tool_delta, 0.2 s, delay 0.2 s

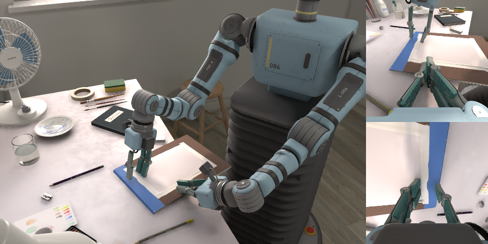R -150 676 754, -17 97 -17, -71 -24 -66, 37. L -6 673 677, -68 46 57, 65 1 76, 0. Camera 1459, 0 55 84, 100 1 0

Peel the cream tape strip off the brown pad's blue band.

R500488517500500500497 L493500505500498499500
